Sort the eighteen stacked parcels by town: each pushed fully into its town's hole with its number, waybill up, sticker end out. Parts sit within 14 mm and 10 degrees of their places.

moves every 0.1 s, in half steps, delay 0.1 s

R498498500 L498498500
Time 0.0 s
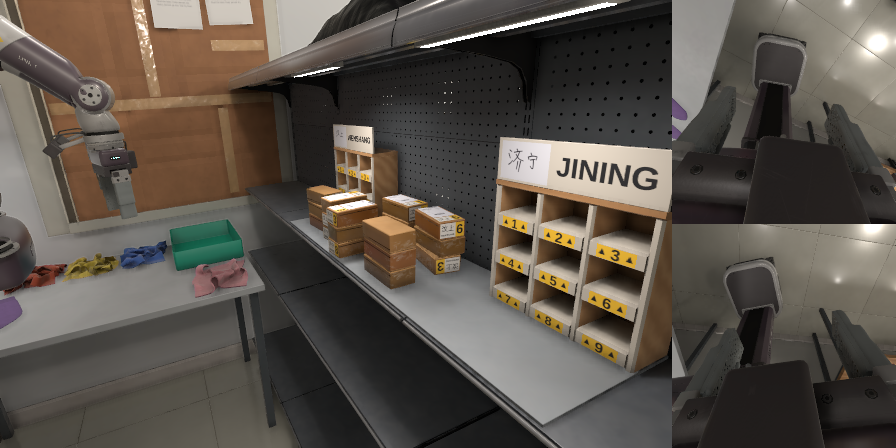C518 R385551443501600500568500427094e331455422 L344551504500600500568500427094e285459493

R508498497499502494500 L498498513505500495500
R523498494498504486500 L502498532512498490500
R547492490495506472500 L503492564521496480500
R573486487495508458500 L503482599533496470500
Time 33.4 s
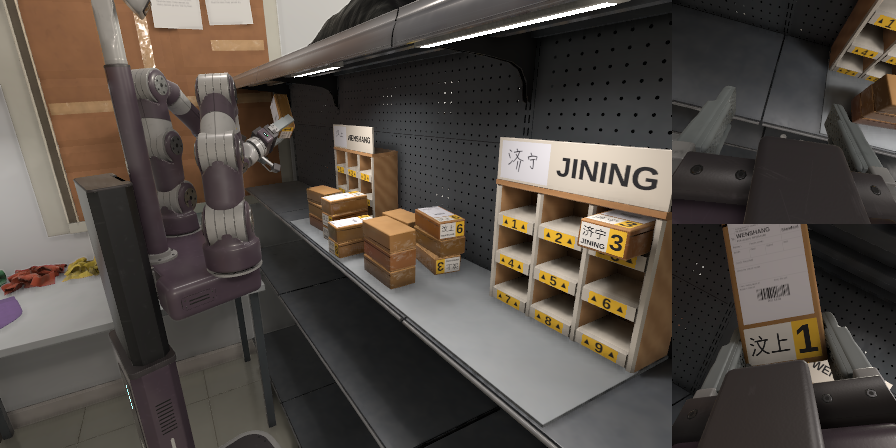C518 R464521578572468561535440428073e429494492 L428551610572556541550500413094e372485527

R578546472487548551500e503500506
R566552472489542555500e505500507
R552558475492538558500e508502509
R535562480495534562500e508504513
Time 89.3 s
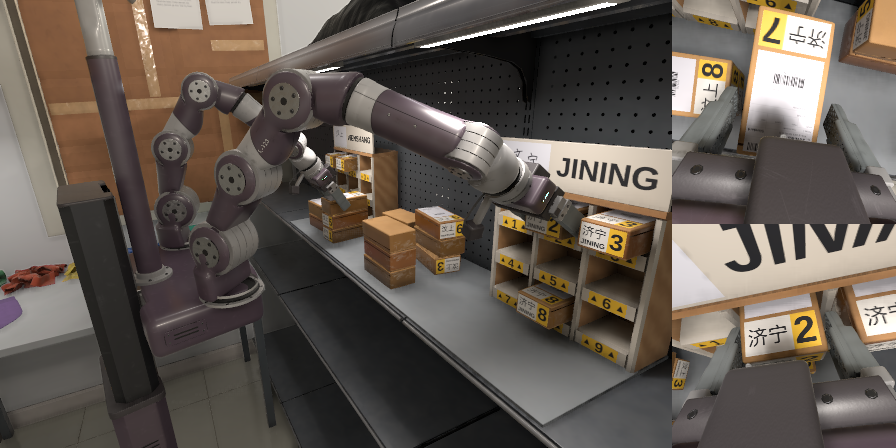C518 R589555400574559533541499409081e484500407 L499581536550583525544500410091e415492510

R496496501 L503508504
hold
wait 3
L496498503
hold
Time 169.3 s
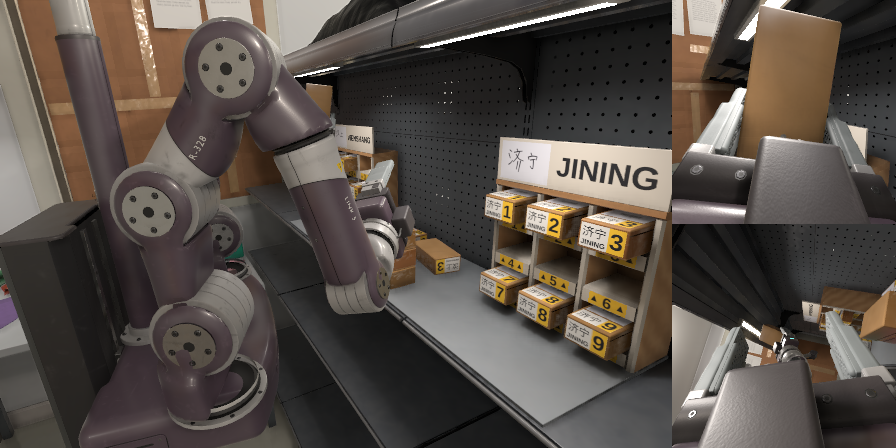C518 R522538407532471590534592518082e475493354 L493511517520448583597521490073e443488451

L612504434528560523500
L614500419528562523500
L612498409530562521500
L600494399534560519500
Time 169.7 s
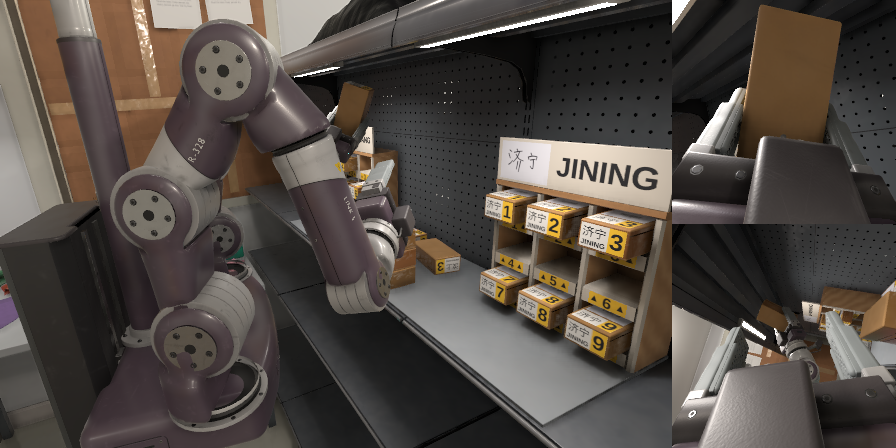C518 R523538407532471590534592518082e474493354 L517512501559440553580541457073e448490454

L591494391537558516500
L577492383541558513500
L562492380542556511500
L547494376546554508500
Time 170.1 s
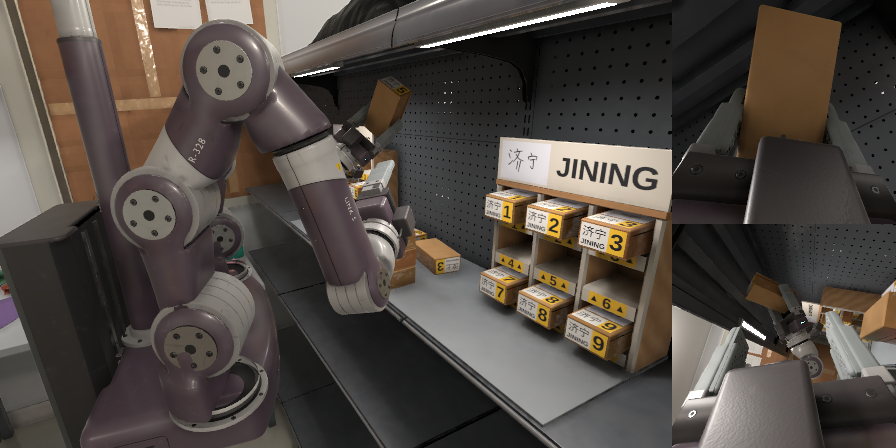C518 R523538407532471590534592518082e474493354 L534510477578438507554562444073e451491456

L535500376550552506500
L524504380554550505500
L515510388555546503500
L504520396557542500500
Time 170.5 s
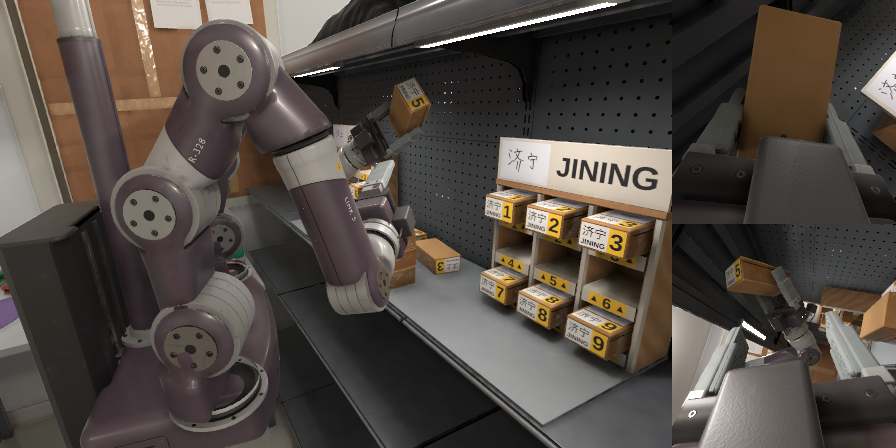C518 R523538407532471590534592518082e474493354 L540511451574448457533583456073e454492457

L497528401559542498500
L491536414560540496500
L487544425562538493500
L485552440561538491500
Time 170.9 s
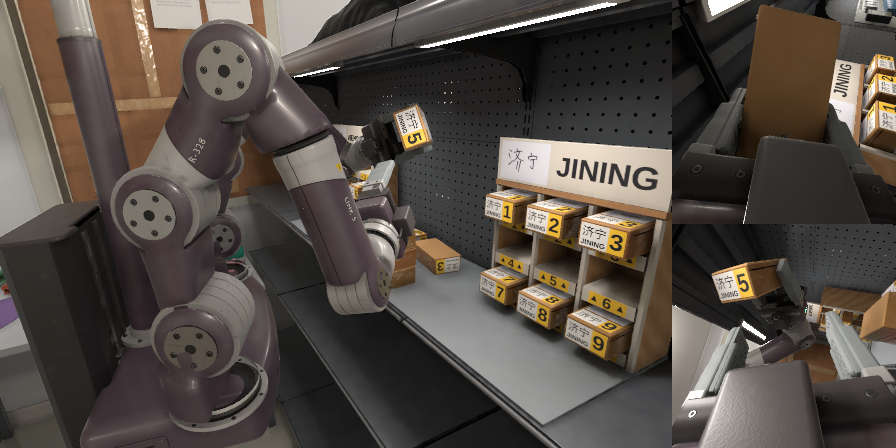C518 R523538407532471590534592518082e474493354 L539519432554474420527596488073e457492458

L484554456559534490500
L487548472549526491500
L491534485535518492500
L495516495517510495500
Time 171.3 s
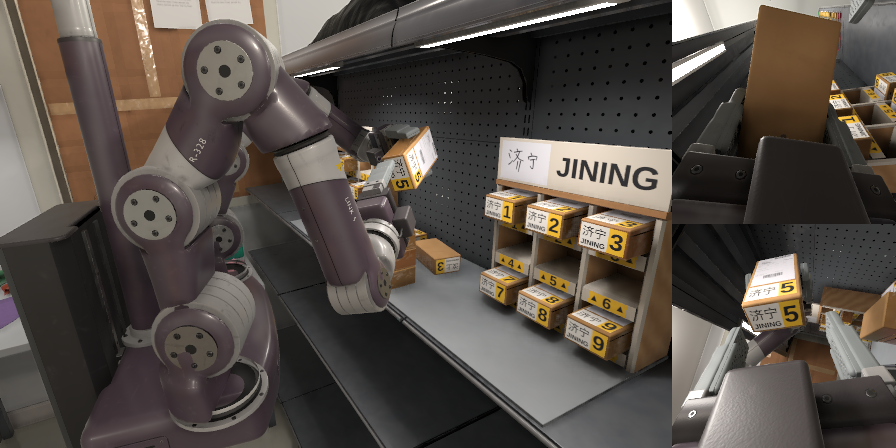C518 R523538407532471590534592518082e474493354 L537529425535503407533593516073e460493458

hold
L498498500500500500500
hold
R498498500500500500509 L498498498
R504496510498498498500
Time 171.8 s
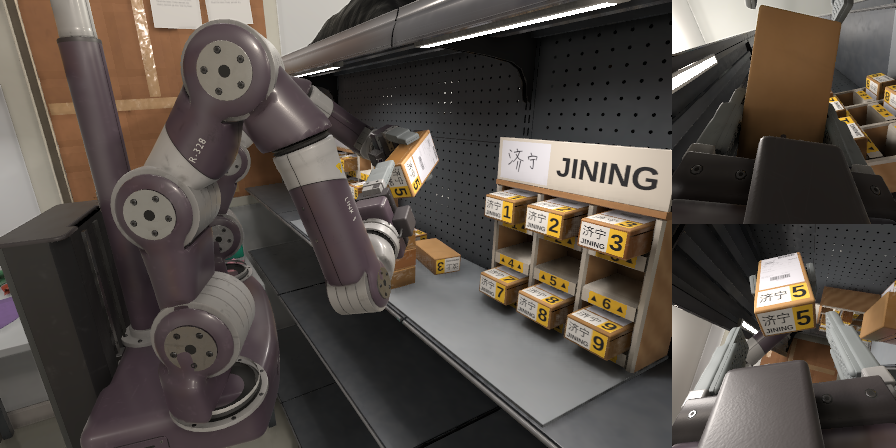C518 R523538407532471590534592518084e474493354 L537530425534505406534592517073e461494458

R510494521
R513490530
R513486538
R511486541498500500500
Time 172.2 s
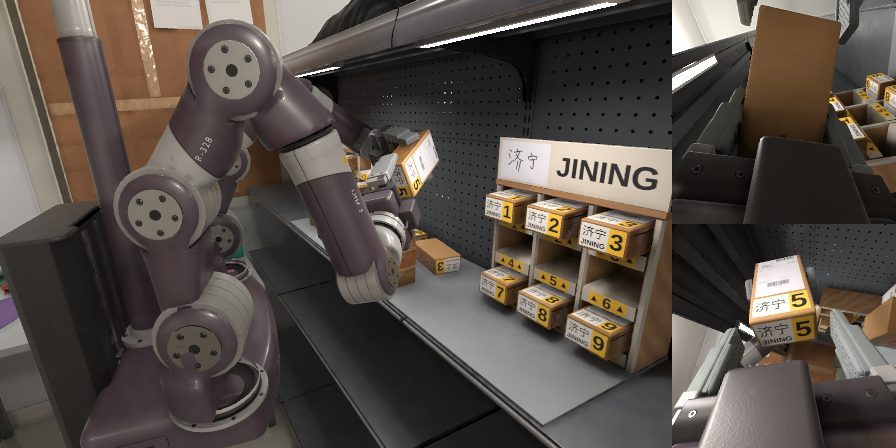C518 R526536413531471591535592517091e475493357 L537530425534505406534592517073e461494458

R511486539
R509488529
R505492517
R499496506
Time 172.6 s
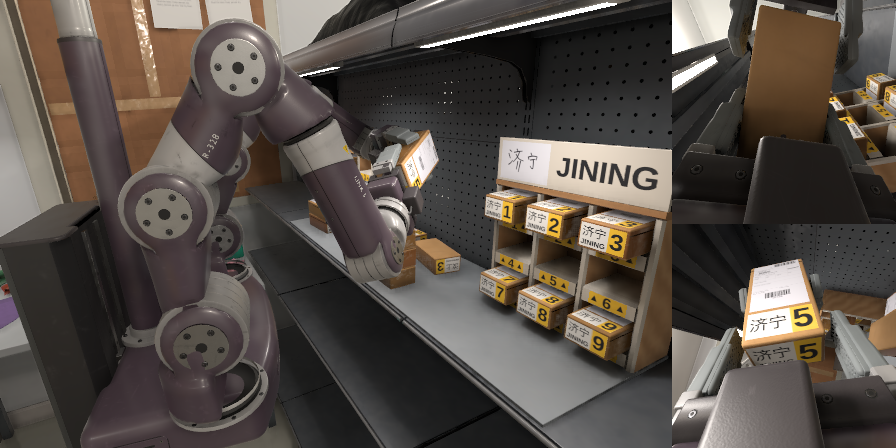C518 R528534420531472591534592517091e474492359 L537530425534505406534592517073e461494458

R498498500
hold
hold
R496498501500500500479
hold
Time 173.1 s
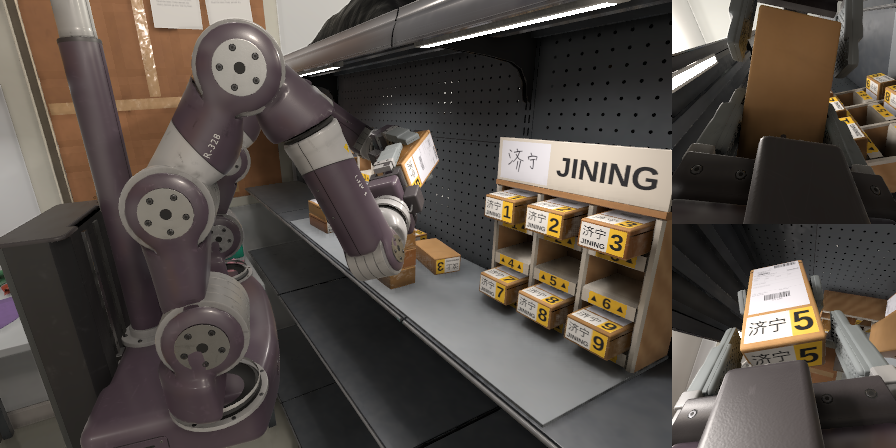C518 R528534420531472591534592517086e474492359 L537530425534505406534592517073e461494458

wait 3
R498498498500500500496
hold
hold
L496498501500500500518
hold
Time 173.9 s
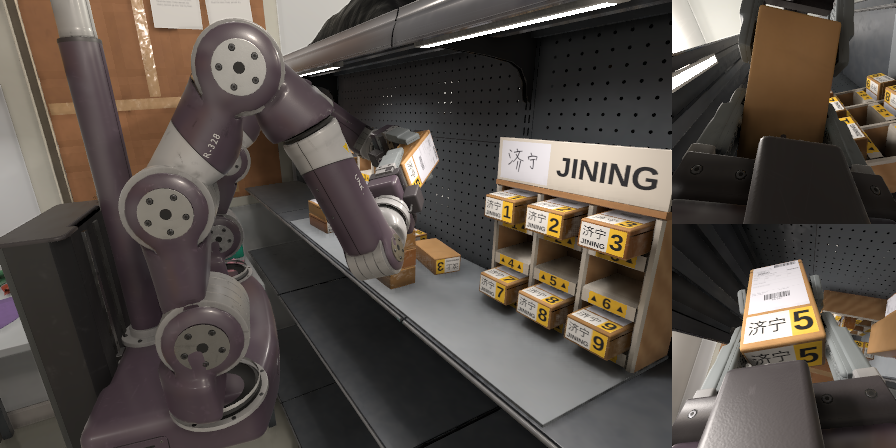C518 R528534420531472591534593516073e474492359 L537530425534505406534593517081e461494458

hold
L498498498
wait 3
L491498518
L484496539
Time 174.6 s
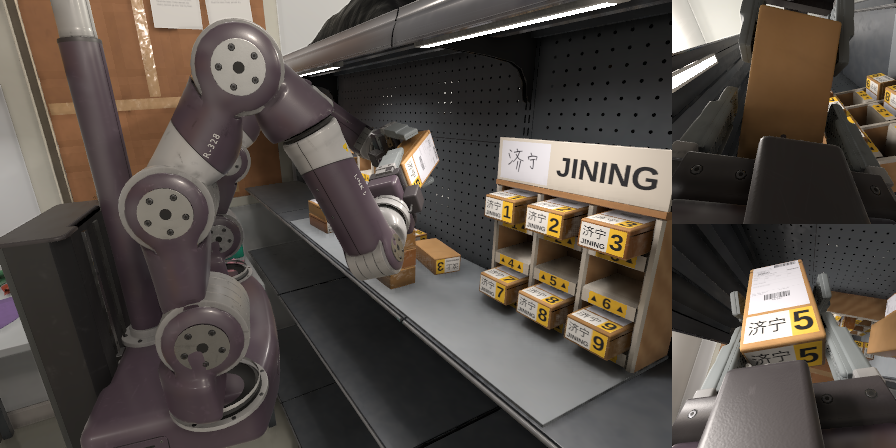C518 R528534420532472591534593516073e474492359 L537530425534505406534593517091e461494459

L481496552
R498500498498502498500 L477496555
R507504493492512489500 L478496550
R515510483482524481500 L483496540
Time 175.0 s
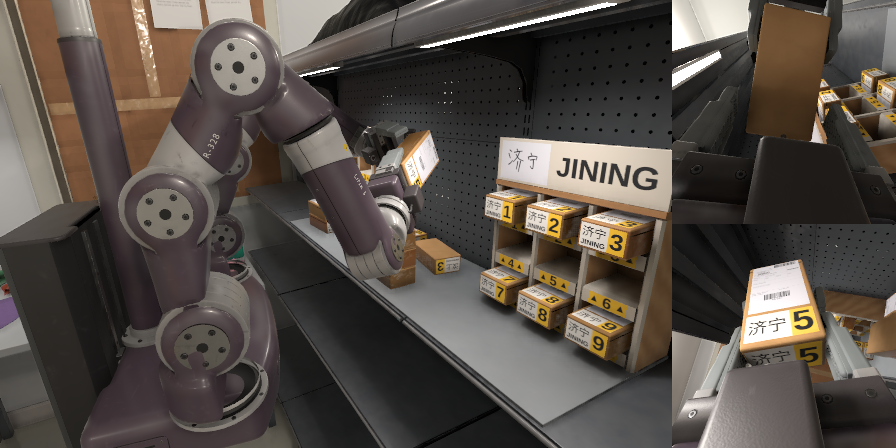C518 R529534420533473591536592514073e473492359 L533529437534505406534593517091e459494463

R527520469470538469500 L489496520
R533530456456550459500 L495496505
R535536447448552458500
R536540439441552462500e466488492
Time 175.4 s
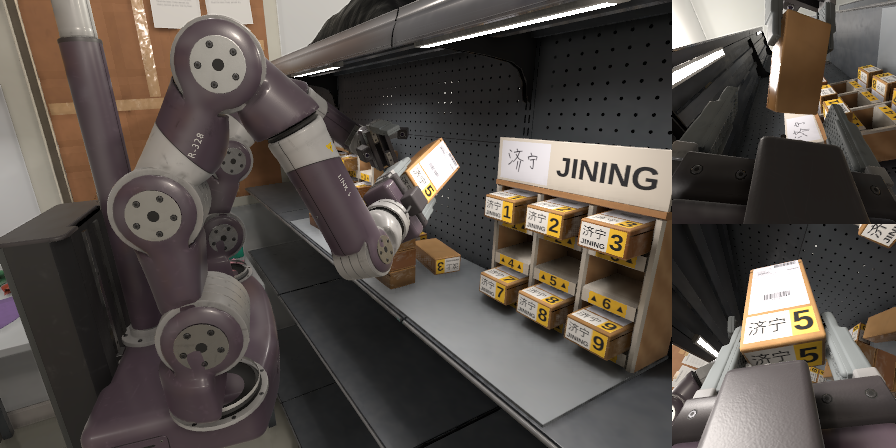C518 R535539413554484583557579478073e466491357 L531529441534505406534593517091e459494464

R537552435435548467500e477492494
R541570430430544474500
R547590431428540484500
R555602432428534492500
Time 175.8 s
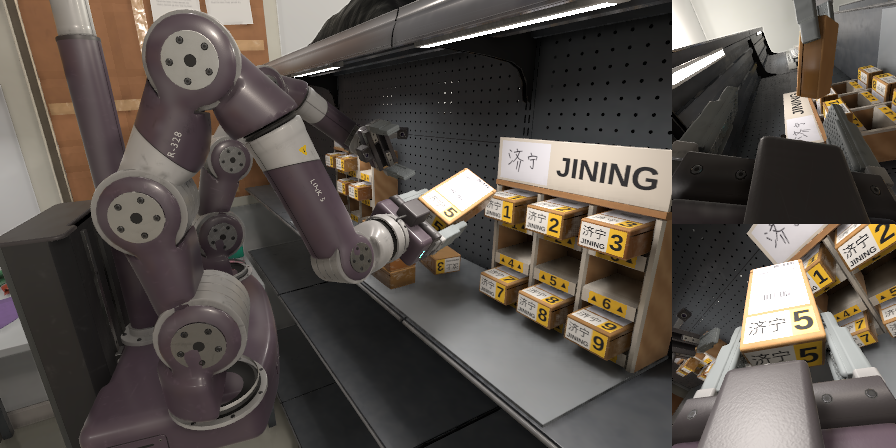C518 R544553399577504563556541428073e466491357 L531529441534505406534593517091e460494464

R567596444437526497500
R580582458447520497500
R572554481467512498500
R553524503486506498500
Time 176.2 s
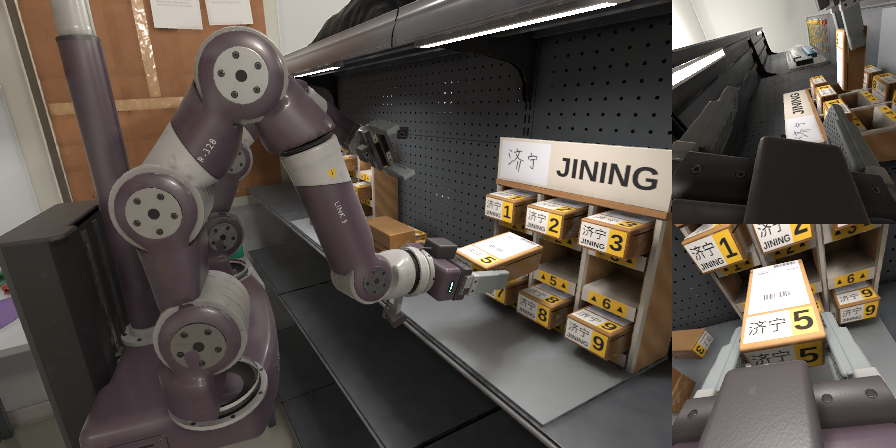C518 R560572389587524542543504410073e481496359 L531529441534505406534593517091e460494464

R528508507
L494498499
R496496501500500498500
R498496498
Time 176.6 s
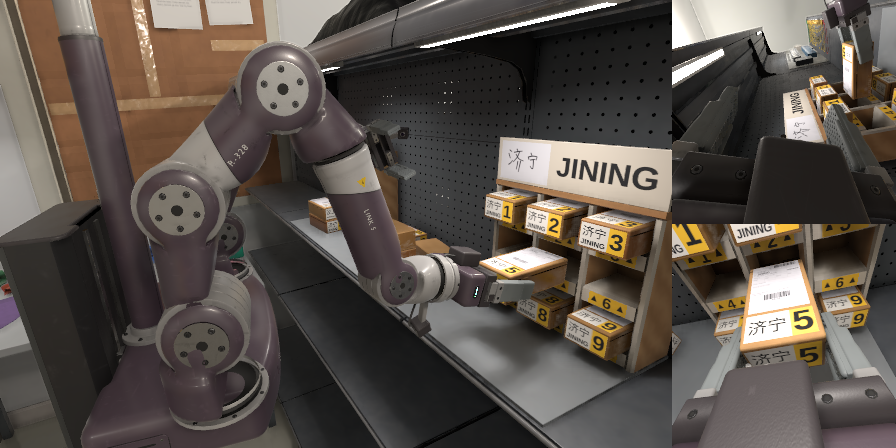C518 R565574390588525540541500409073e484498360 L531529441534505406534593517091e459494464

hold
hold
R498498500
R500496502
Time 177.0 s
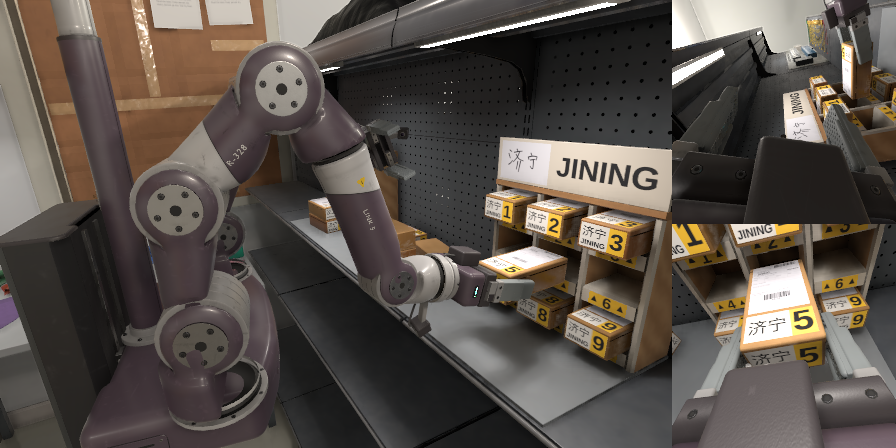C518 R566574390588525540541500409073e484498360 L531529441534505406534593517091e460494464

R509492505
R519492507
R528496511
R537498516
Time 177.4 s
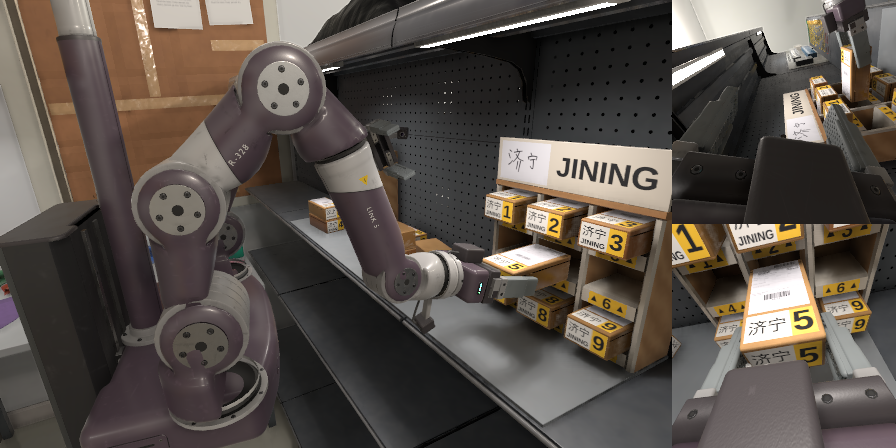C518 R569573391588525540541500409073e486498361 L531529441534505406534593517091e460494464

R544498519
R548498522
R551496524
R548498522
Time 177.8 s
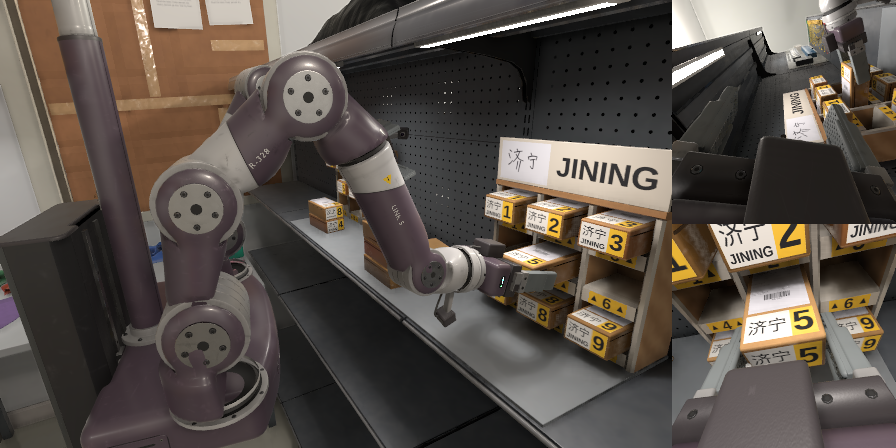C518 R579573396588525540541500409073e492501364 L531529441534505406534593517091e459494464

R542502519
R531502515
R522500508
R511500504
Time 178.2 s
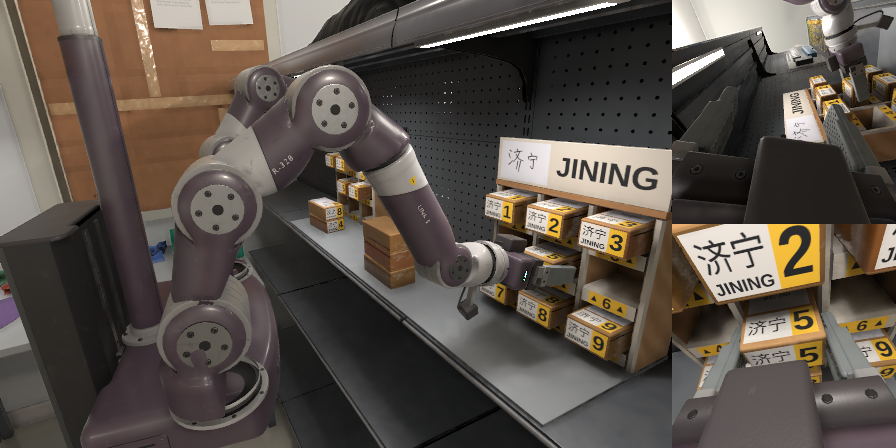C518 R588574400588525540541500409073e497504366 L531529441534505406534593517091e459494464

hold
hold
hold
hold
R498498498500500500518
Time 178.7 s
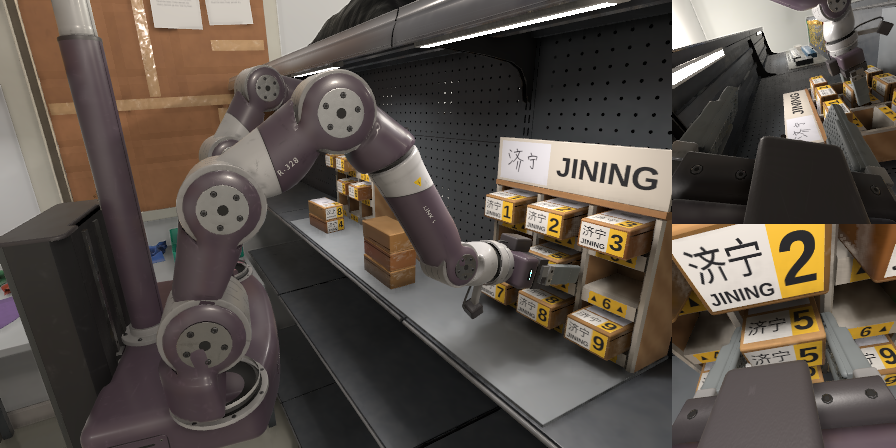C518 R589574401588525540541500409073e497505366 L531529441534505406534593517091e459494464

hold
hold
hold
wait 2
R478498490
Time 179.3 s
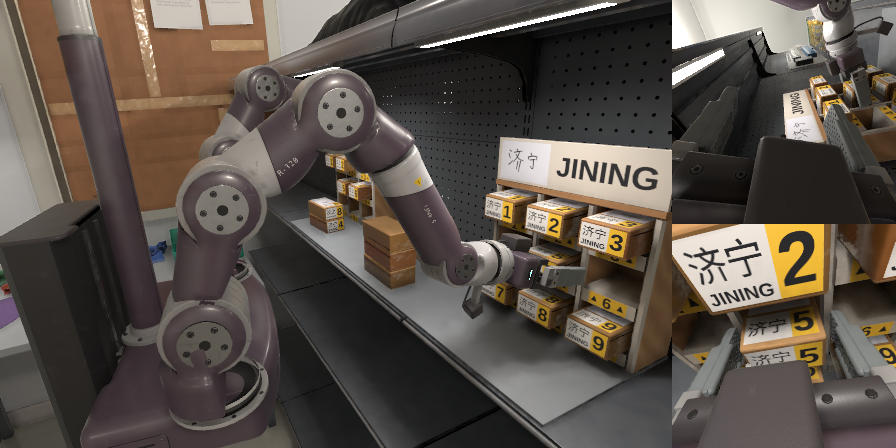C518 R589574401588525540541500409091e497505366 L531529441534505406534593517091e459494464

R456498479
R438498472500500502500
R432496469498502502500
R420478469
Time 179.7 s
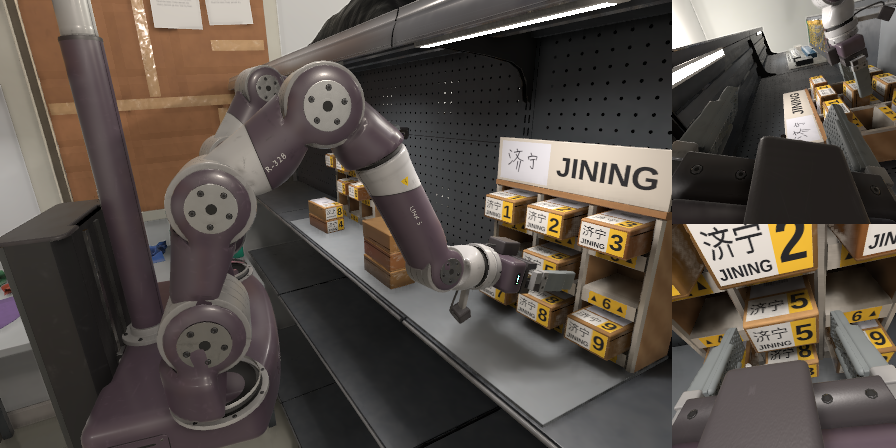C518 R580574396588526540541500409091e490501363 L531529441534505406534593517091e459494464

R414454472
R428446480502500498500
R452454490501500496500e445472489
R475472498e477482496 Le500502500
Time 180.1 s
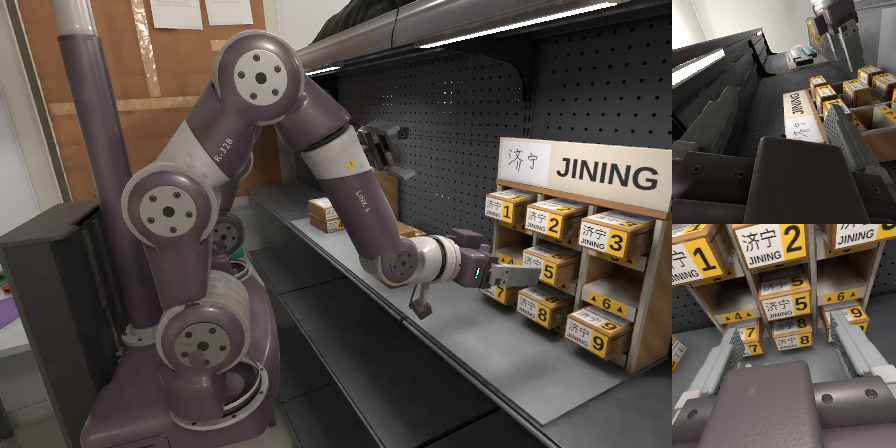C518 R564565391589525539540500408091e474493359 L531529441534505406534592517091e460493464

hold
hold
hold
hold
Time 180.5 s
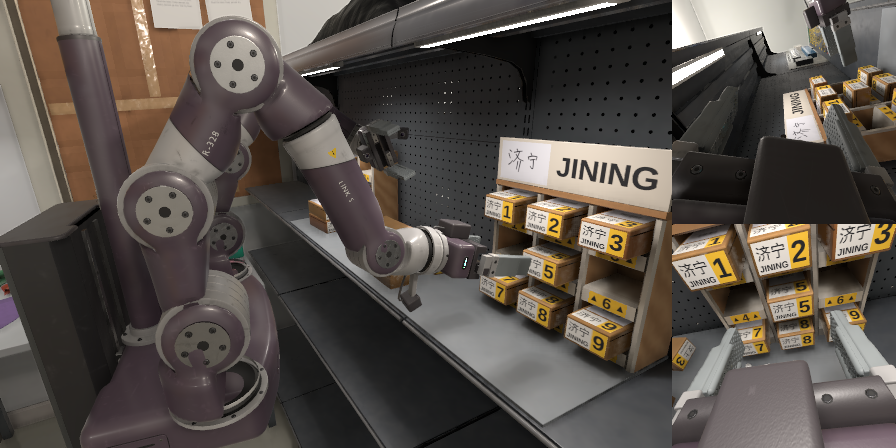C518 R563563391589525539540499408091e474492359 L532529441534505406534593517091e460494464

hold
R495496497
hold
hold
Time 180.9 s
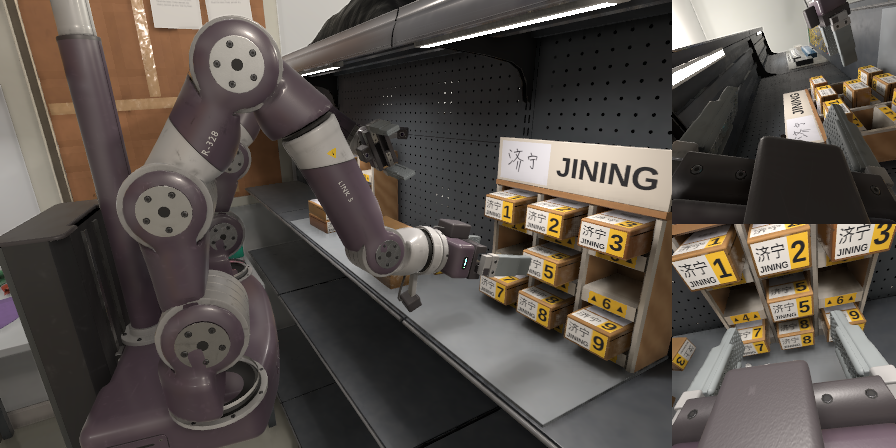C518 R562563391589525539540499408091e473492359 L531529441534505406534593517091e460494464

hold
B500504503
B498516512
R496498503500500498500 B496531523
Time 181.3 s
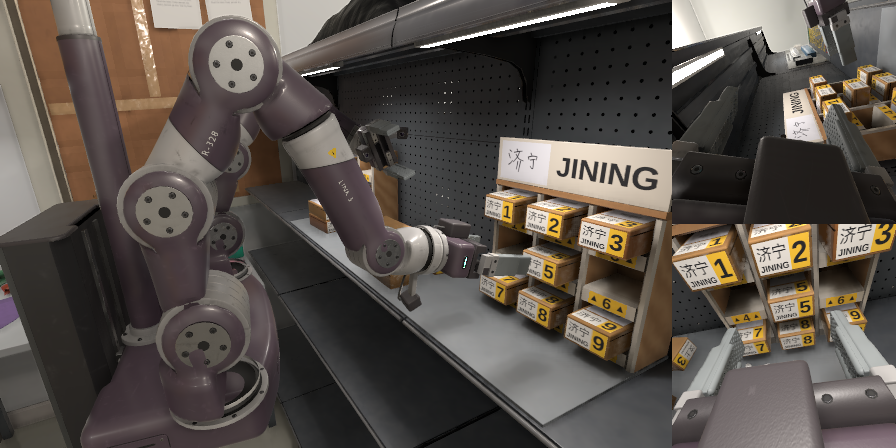C518 R562563394588525540542500409091e473492362 L530529443536505407533592518091e458494467

B495544533
B494552538
R493496509500500500500 B494553539
L497498496 B494547534
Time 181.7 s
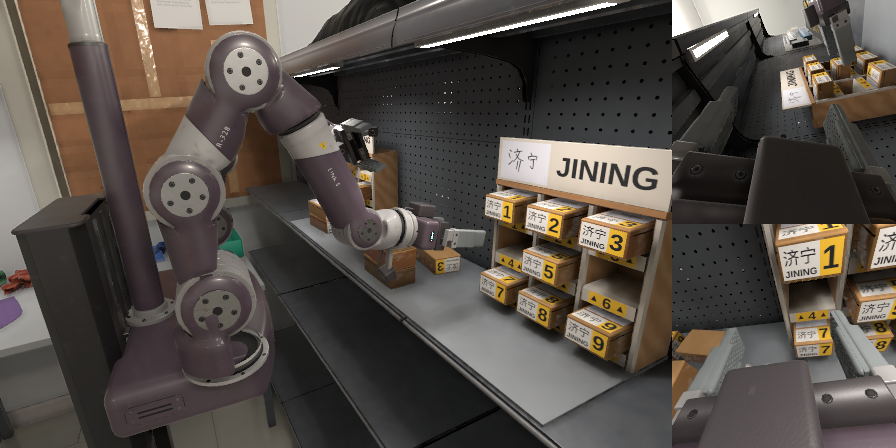C518 R552563430583524550551499414091e468492387 L515529476545504411532593521091e442494489

B496534526
B498518514
hold
hold
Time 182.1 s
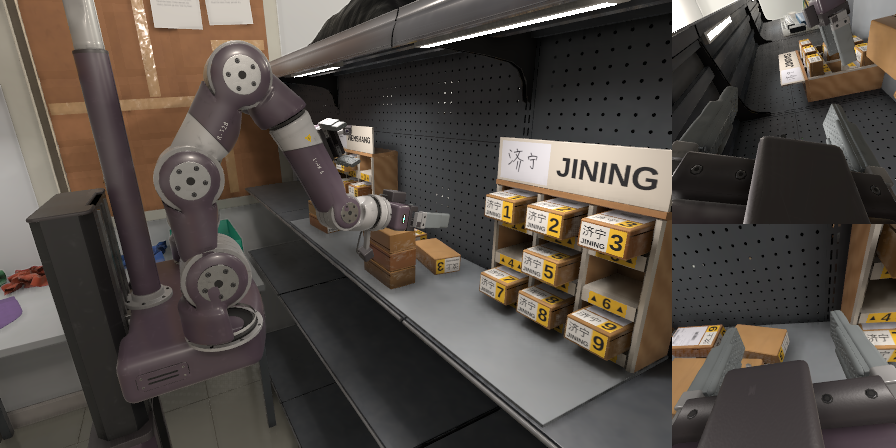C518 R546563445581524554555499417091e465492398 L507529489550504413531592522091e433494499

hold
hold
hold
hold
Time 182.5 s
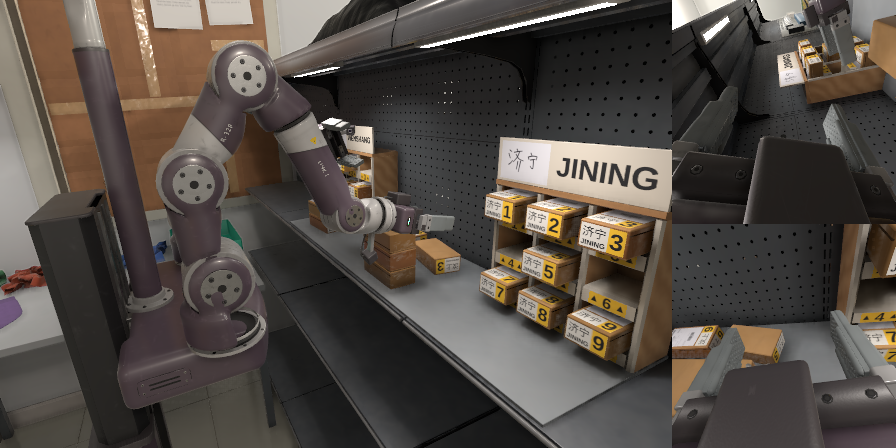C518 R547563444581524554555500417091e465492397 L508529488550505413531593523091e434494499

hold
hold
hold
R498498500500498500500
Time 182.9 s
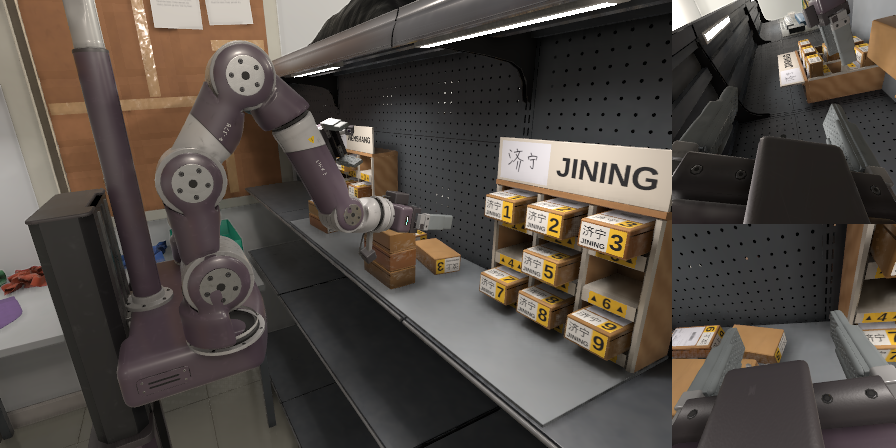C518 R547563444581524554555500417091e465492397 L508529488550505413531593523091e434494499

R501494518502492500500
R505488540504480499500
R508482568504464497500
R509478588502450498500
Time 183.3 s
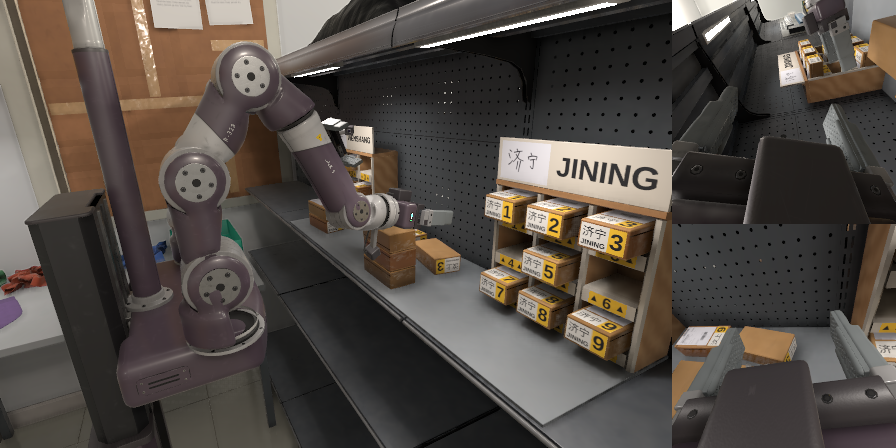C518 R548561452572523566567500426091e469492399 L508529488550505413531592523091e434494499

R505482597498440500500
R500492595490434502500
R493504588482432503500
R489516575476434504500
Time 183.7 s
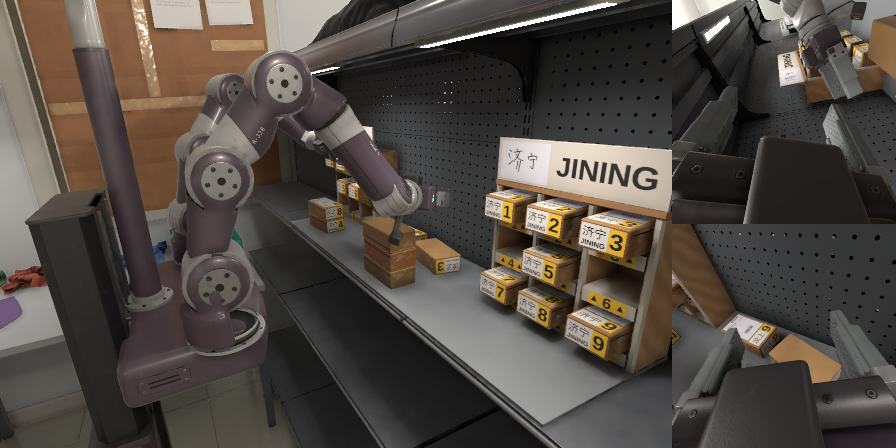C518 R549560473535529589593498464091e481496403 L508529488550505413530593523091e434494499

R492530558468440505500
R499542543460444505500
R515556518452452502500
R530568497447464497500
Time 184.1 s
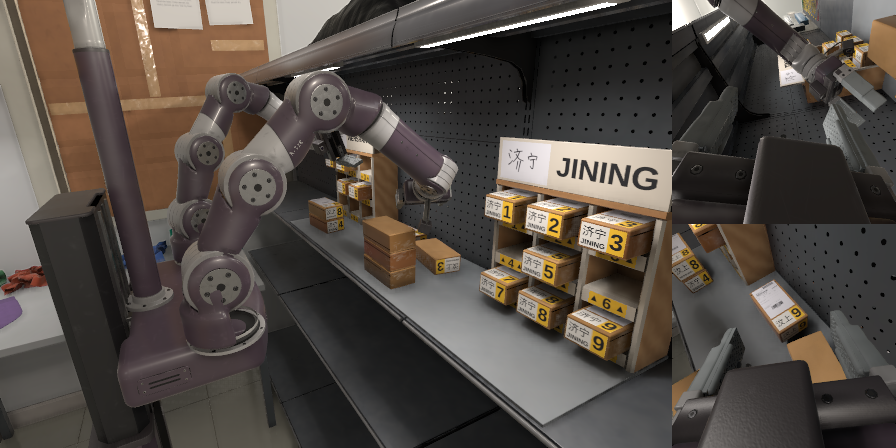C518 R550569483497555583600497505091e495505410 L508529488550505413531593523091e433494499

R540576483444474495500
R541578479448482495500
R526568487465490496500
R510552498481496497500
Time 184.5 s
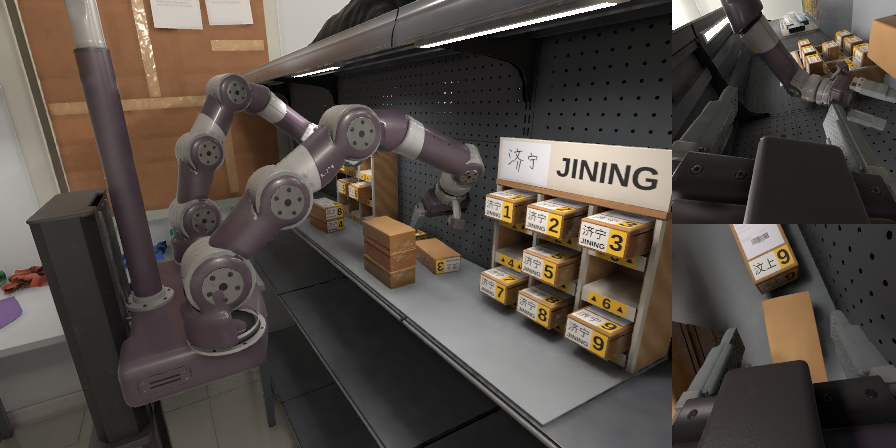C518 R558585480489581558598499521091e505517417 L509529488550505413530593523091e433494498

R500526502492498499500
R496508501
hold
R498498498
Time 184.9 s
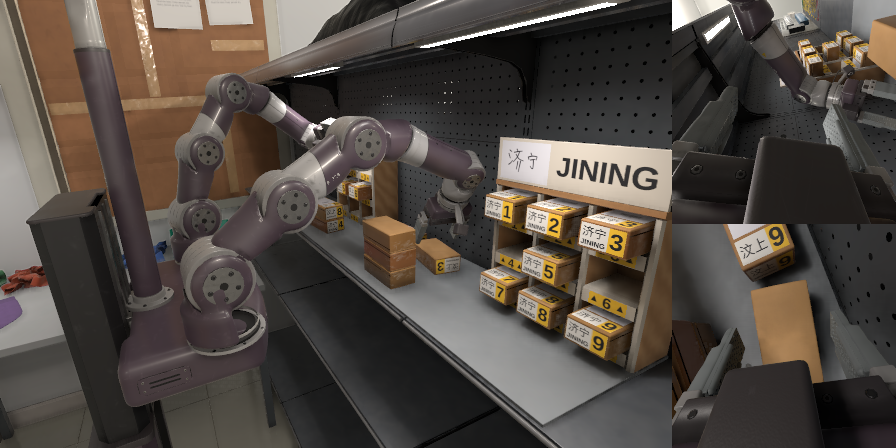C518 R558589480488583555598500522091e506520419 L508529488550505413531593523091e433494498

R498500498
R497510505
R494522513
R492534522
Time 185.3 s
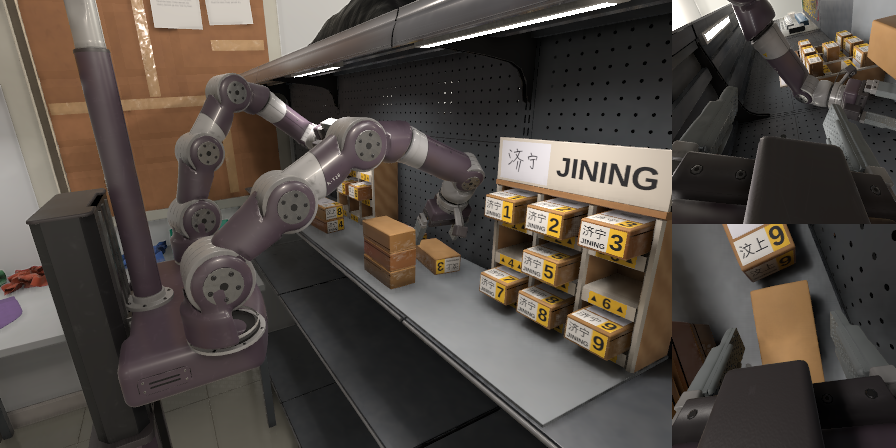C518 R558592482488583555598500522091e507521420 L508529488550505413531593523091e433494498

R491542528
R493542528
R490540526
R493528517
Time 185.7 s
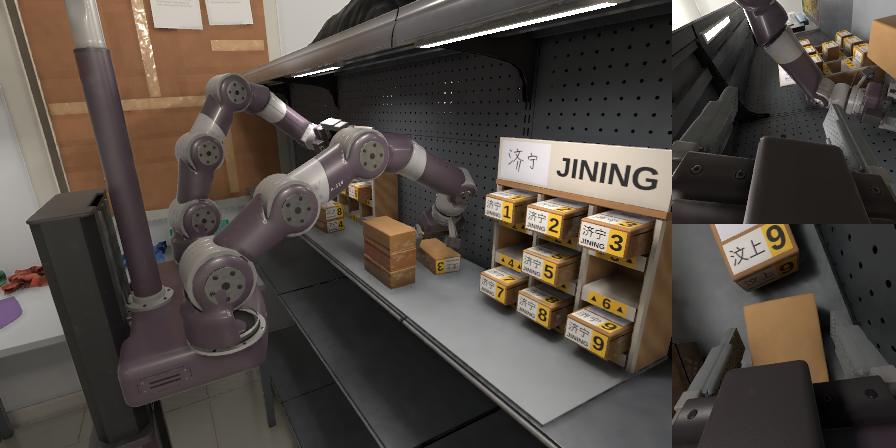C518 R557601488488583555598500522091e508526424 L508529488550505413531593523091e433494498

R494520511
R497508505
hold
hold
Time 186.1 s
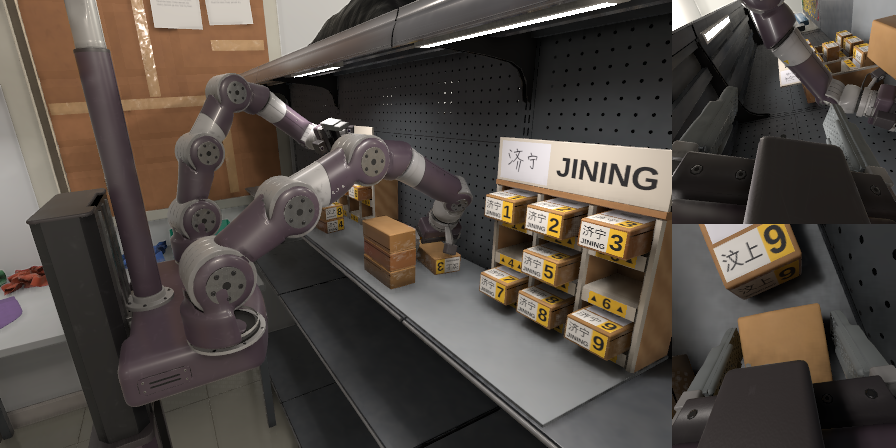C518 R556604490488583555598499522091e508528425 L508529488550505413531593522091e433494498

hold
hold
R500498498
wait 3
R498498498500500500479
hold
hold
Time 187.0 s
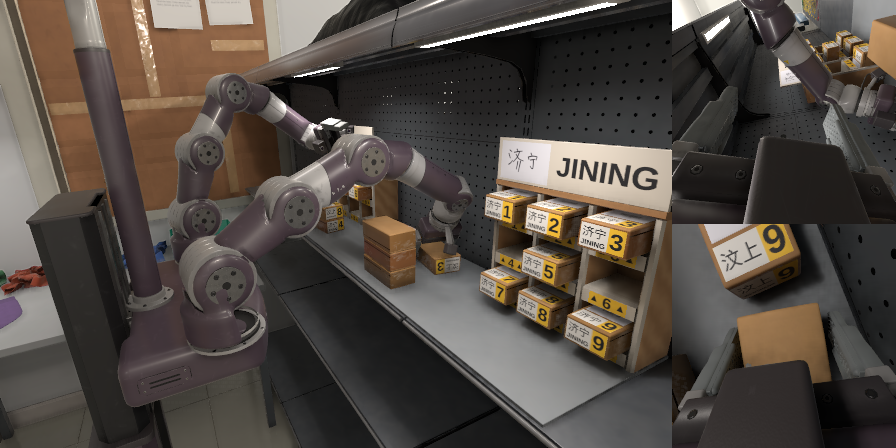C518 R556604490488583555598500522074e509528425 L508529488550505413531593522091e433494498

hold
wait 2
R500476498 L495484495492496512500
R502452500502500500500 L490466490480492524500
R503426508510504496500 L483438483470488536500
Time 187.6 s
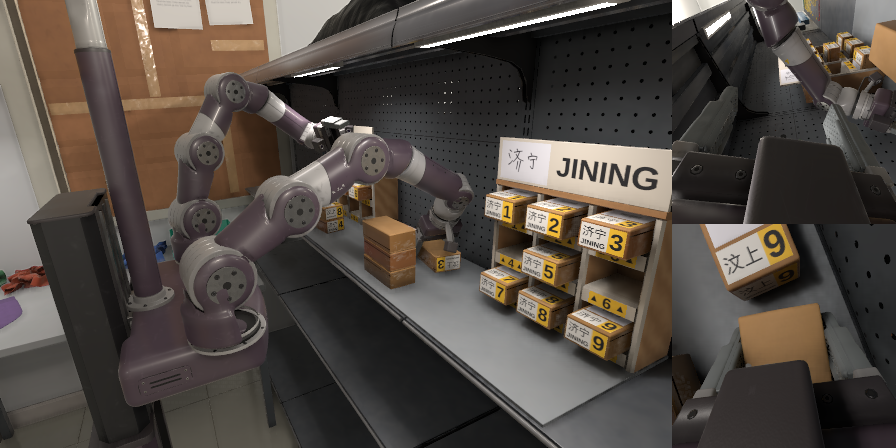C518 R557599490488583555598499522073e508526425 L508526487552503415522596516091e431492496

R501406518522508496500 L478418477460486548500
R489386528534514506500 L471416471447488558500
R474376535544520519500 L468430467438492564500
R457374534548522528500 L469454471434496566500
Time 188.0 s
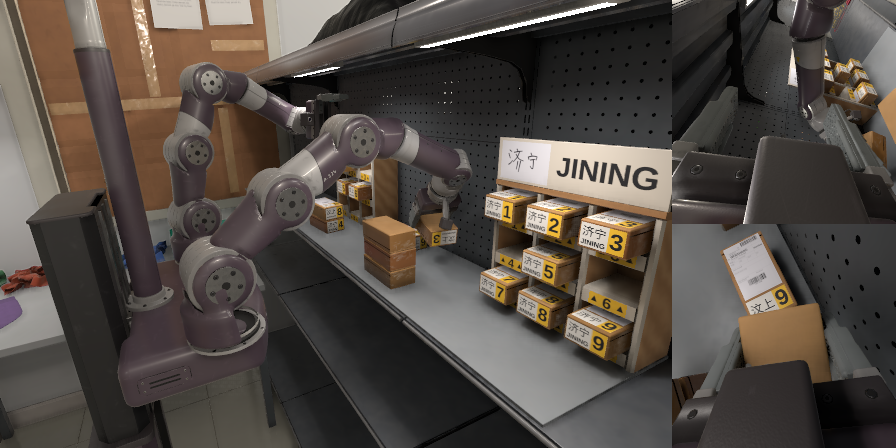C518 R555576496492567573599500511073e502516421 L502510482559495420481596480091e420487486

R446372528549520538500 L471472475430498567500
R440374518550520542500 L472484478430500565500
R441374508553520546500 L472490480428502565500
R443372498553518548500 L471494485426504564500
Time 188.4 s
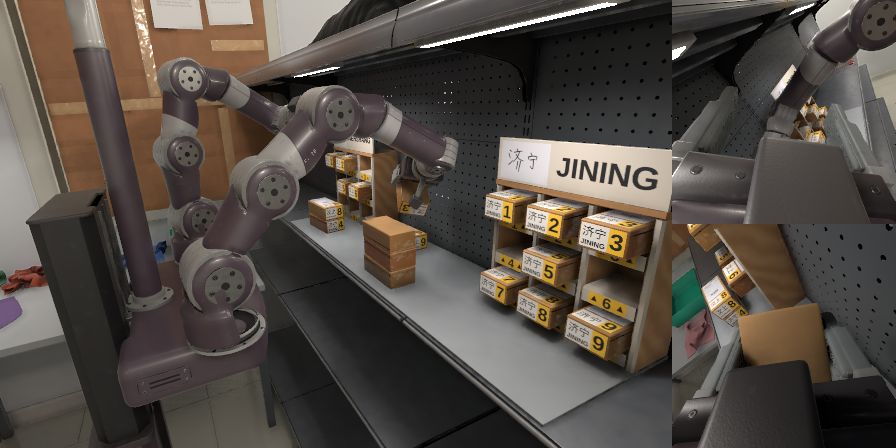C518 R543549501490533594596529500073e493504415 L497505477565484426442553438091e412486479

R445370487553518550500 L472498489425506562500
R452372478555518547500 L471504497423506558500
R458376471556518543500 L468510504422506554500
R467380459558518541500 L468522505422510552500
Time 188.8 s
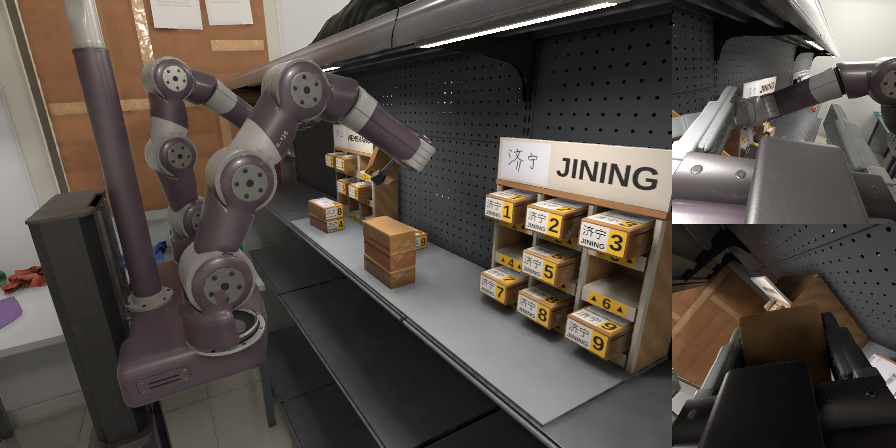C518 R532522496499491600580559506073e480495408 L490506477572474435431483430091e406486474

R470386446557518539500 L472540505421512550500
R475402435555520537500 L488568510426508551500
R479424426554520539500 L505590517432504554500
R482488434538518542500 L518602511446502552500e540510542
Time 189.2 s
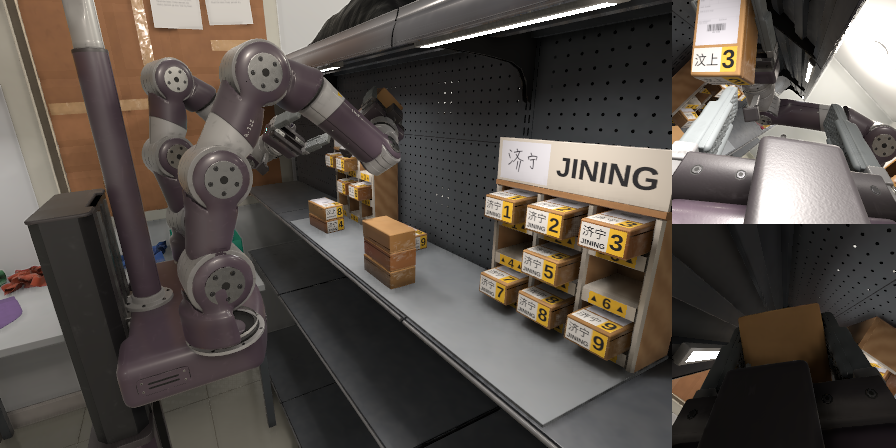C518 R527502483521455587562575523073e466490402 L488520479580470448446426460091e410486477

R486554452520514543500e479494494 L524600500461502545500e539516538
R489596473503508540500 L520578484476506535500e531514529
R490610492489500532500 L514548473489508520500e523506516
R490592500488496524500 L507522481497506509500e509502507
